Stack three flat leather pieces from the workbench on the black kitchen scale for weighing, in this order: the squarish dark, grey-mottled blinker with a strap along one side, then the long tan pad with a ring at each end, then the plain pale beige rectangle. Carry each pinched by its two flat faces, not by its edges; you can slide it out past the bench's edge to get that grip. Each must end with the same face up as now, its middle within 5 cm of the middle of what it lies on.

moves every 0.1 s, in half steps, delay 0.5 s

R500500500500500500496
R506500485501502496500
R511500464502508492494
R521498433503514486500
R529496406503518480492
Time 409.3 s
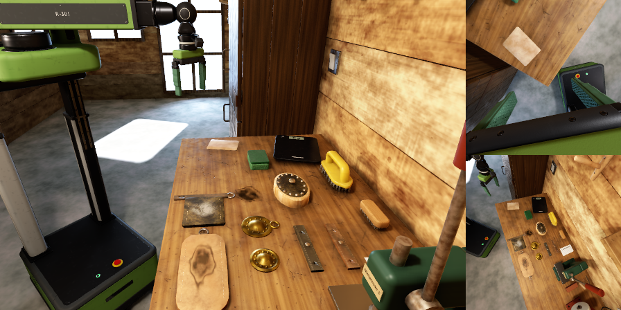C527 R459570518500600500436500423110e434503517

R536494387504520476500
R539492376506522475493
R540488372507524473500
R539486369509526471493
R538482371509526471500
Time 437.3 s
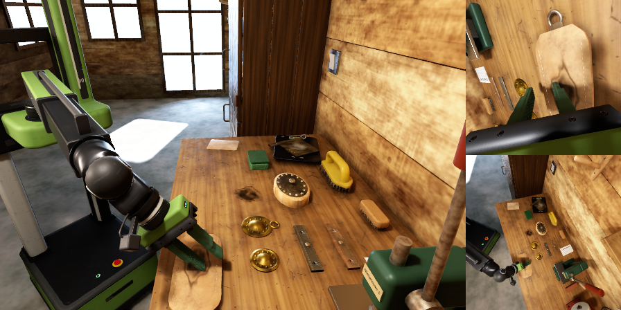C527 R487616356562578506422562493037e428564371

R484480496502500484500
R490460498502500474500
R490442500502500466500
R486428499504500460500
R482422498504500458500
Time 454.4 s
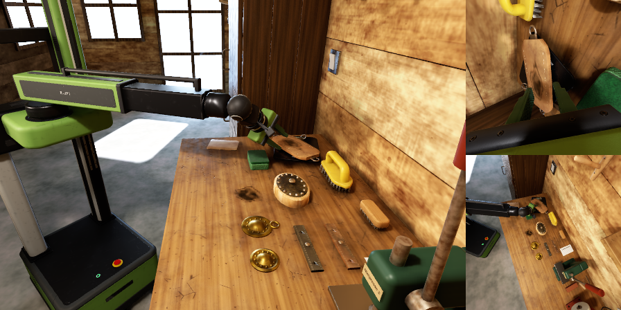C527 R542603483562558553456581462040e477564456

R435496589500518498500
R435506589499516504500
R430522582496516509500
R426538572490514516500
R421554559486514523500
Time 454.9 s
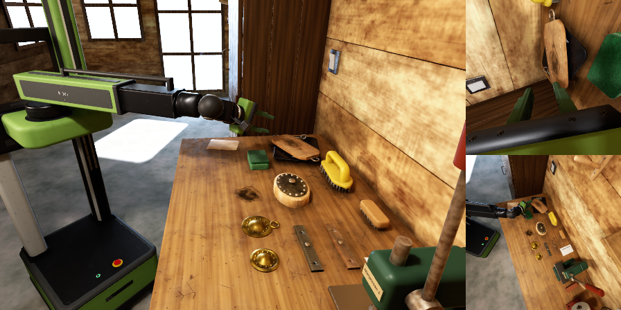C527 R529590491574540554468592476040e455564464

R420564546485512529500
R420568534484510531500
R424568524484508533500
R438566518484506533500
R453560513484504531500
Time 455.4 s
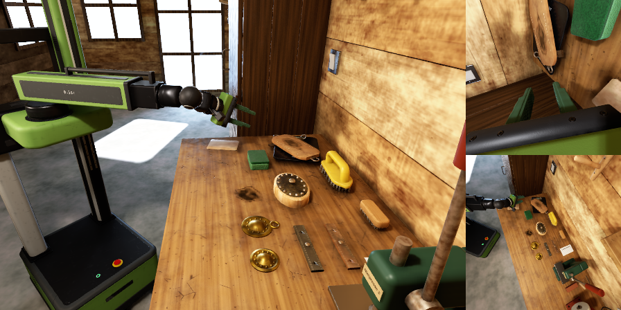C527 R513596509577548542458588477040e437564486

R474552506485502527500
R489542503488500524500
R500532502491500520500
R502526500494500517500
R502520500494500515500
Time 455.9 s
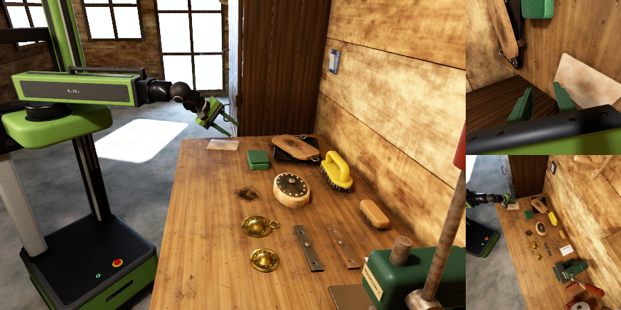C527 R498610515565569531437572470040e429564498

R502516500495500511500
R500512500496500507500
R500506500
hold
hold
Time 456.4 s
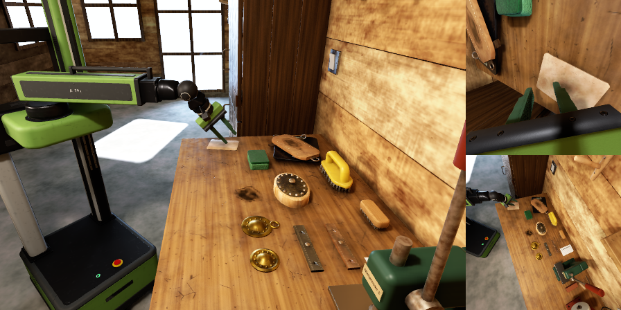C527 R497617516554580525427560466040e435564501

R494504484500496502500
R485504468500492502500
R477504445500486502500
R474504432500482500500
R469502424500480500500
R467502418500480500500
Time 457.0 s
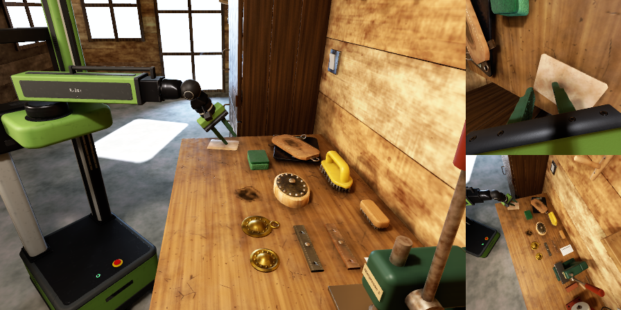C527 R497618515552582524426557465036e437564501

R465502417498480500500
R465504417498480501500
R465504415498480501500
R465504415498480501500
R464504415498480501500
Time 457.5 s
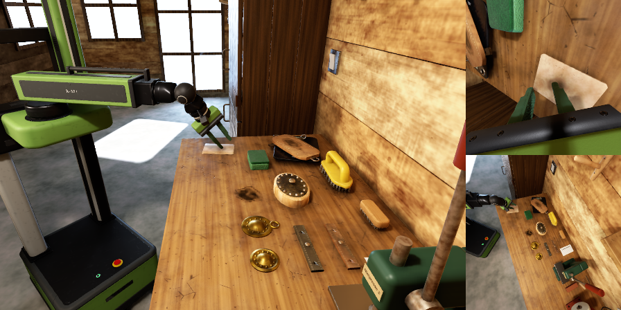C527 R490618503549582530430557457036e433564486

R464504415498480501500
R462504412498480501500
R462504412498478500500
R462504412498478500500
R462504412500478502500
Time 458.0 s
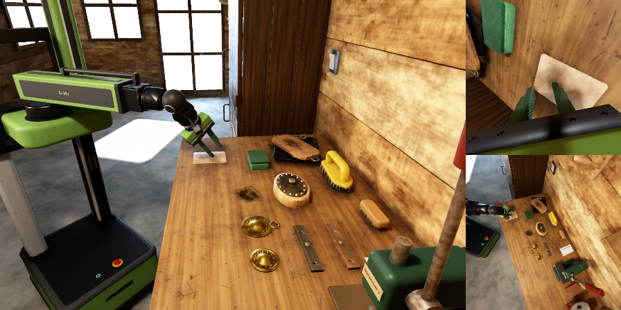C527 R482618485544582537437557447036e429564468

R462504412500480502500
R463504410498480501500
R462504412498480500500
R464504415498480500500
R467504424498482501500
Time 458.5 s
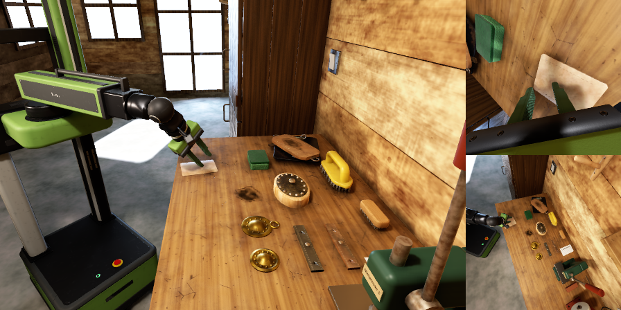C527 R473618467538582543447557438036e426564449

R474502438500486500500
R480494464505494497500
R483482487512504493500
R484466506520512486500
R483448512527518482500
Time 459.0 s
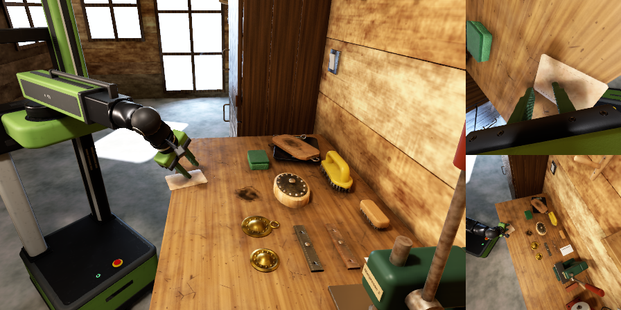C527 R464618449531582549457557431037e424564430

R481438510530520479500
R483432504532520477500
R482426500532520477500
R482422491533522475500
R479420484532522473500
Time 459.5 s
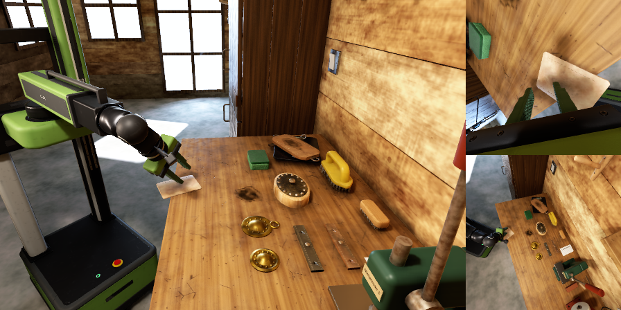C527 R460615444535576555460565436040e416564424

R477416478530522472500
R474414471528522470500
R474410465528522470500
R469408457528522470500
R465408452526520469500
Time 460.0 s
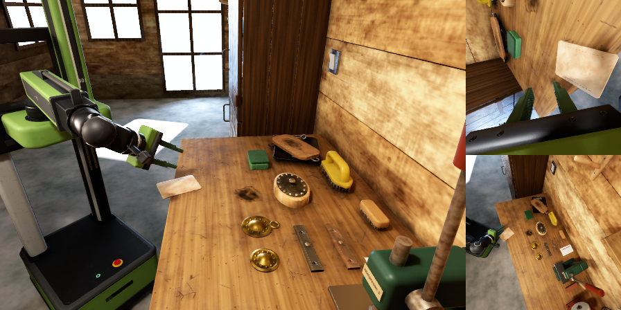C527 R456600444556554563464584460040e400564420

R461408449524520469500
R461412449522520468500
R464424454519516474500
R470442462514512479500
R482464475507508487500
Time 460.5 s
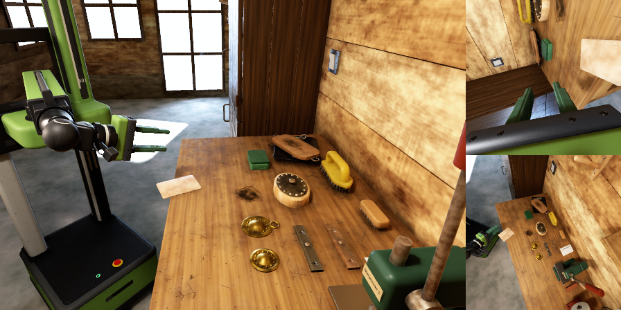C527 R449581437575526560480597484040e383564417

hold
hold
hold
hold
hold
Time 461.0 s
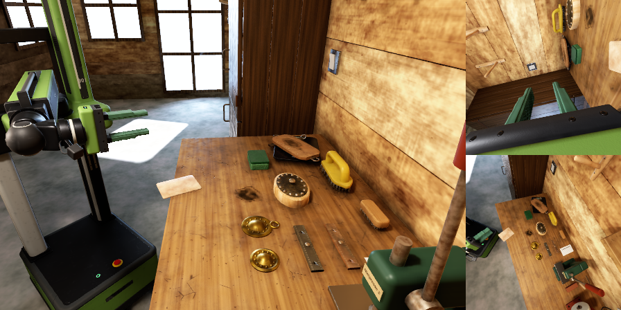C527 R441565427585502553498600499040e372564414

R500504500500500500500
R500512500e500514500
R500524500e500526500
R500538500e500538500
R500548500e500546500
R500558500e500552500
R500564500e500554500
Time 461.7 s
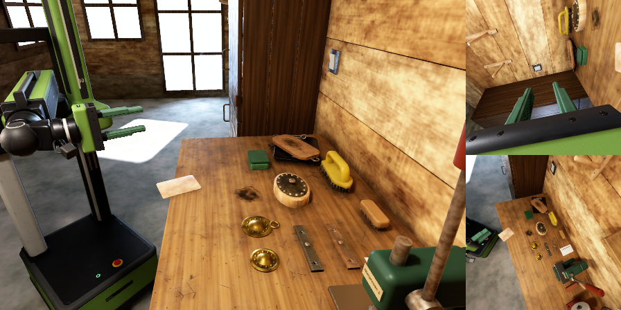C527 R441564426586500551500600500040e372564414

R500564500e500554500
R500562500e500554500
R500562498e500554500
R500562498e500554498
R500560500e500554500
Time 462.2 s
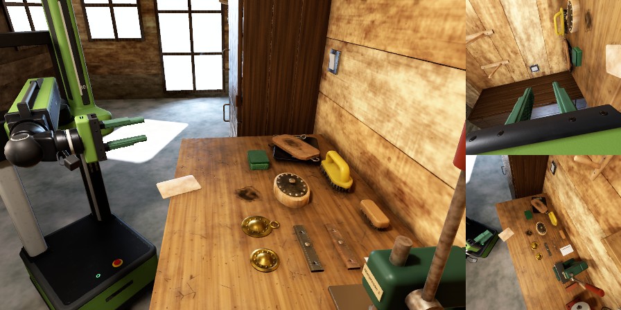C527 R441574426586501551500600500040e372574414

R500558500e500554500
R500558500e500554500
R500558500e500554500
R500560500e500554500
R500558500e500554500
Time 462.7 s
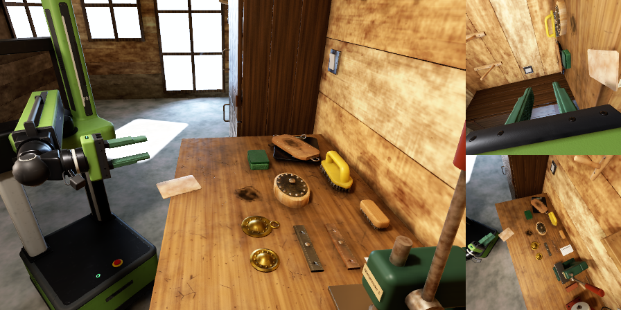C527 R441587426586502551499600499040e372587414

R500560500e500554500
R500558500e500554500
R500560500e500554500
R502558500e500554500
R502558500e500554500
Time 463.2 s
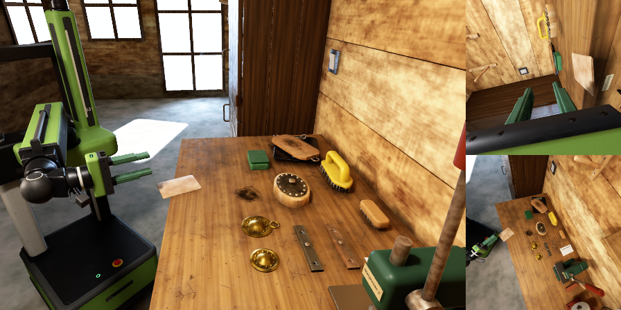C527 R441599426586502551499600499040e372599414

R500558500e500554500
R500556500e500554500
R500548500e500554500
R500536500e500544500
R500522500e500528500
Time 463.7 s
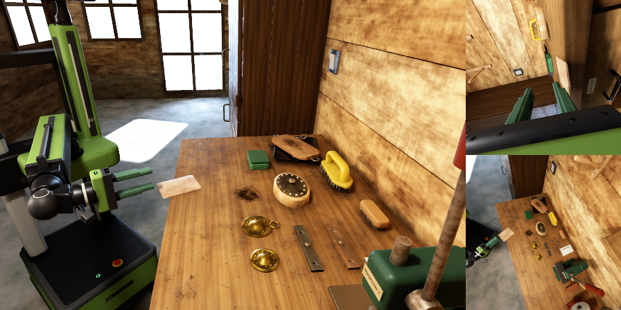C527 R441612426586502551499600499040e372612414

hold
hold
R500500498
hold
hold
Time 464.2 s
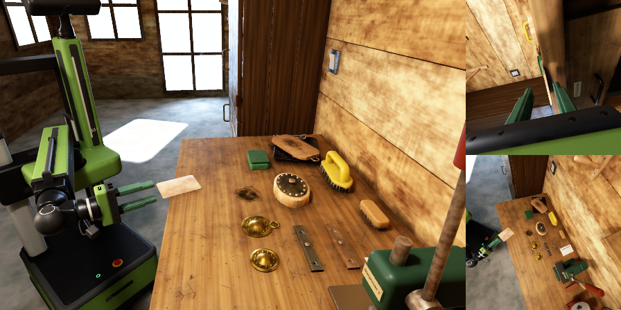C527 R441622426586500551500600500040e372622414

hold
R510500509500500500493
R523500516500500500484
R533500523
R537500526500500500495
R532500522
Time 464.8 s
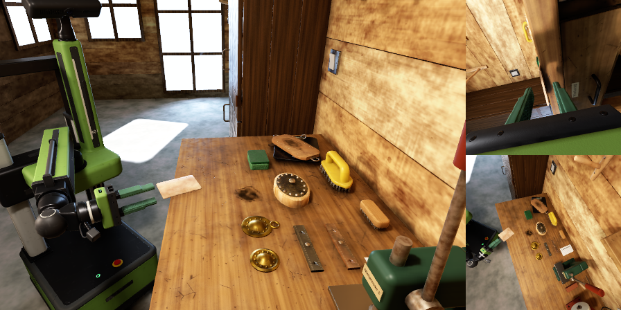C527 R441623426586500551500600500040e372623414

R524500518
R516500510
R507500504
hold
R500500500500500500480
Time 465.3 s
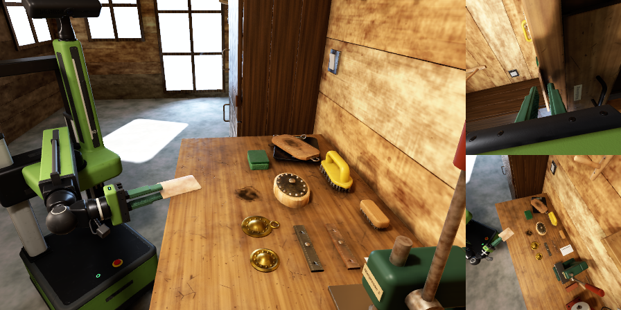C527 R447623431586500552500600500020e377623418

hold
hold
hold
hold
hold
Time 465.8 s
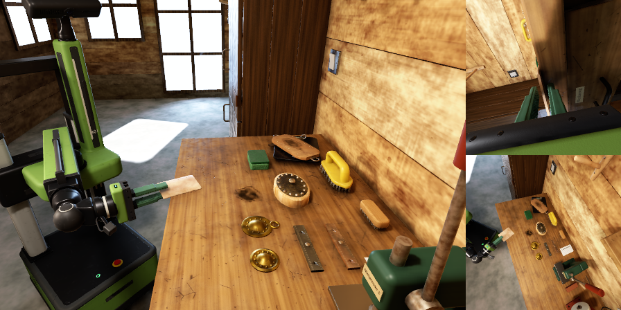C527 R449623432586500551500600500019e379623419

R500498500
R500490500e500492500
R500480500e500482500
R500468500e500468500
R500456500e500458500
R500446500e500450500
R500436500e500446500
R500430500e500446500
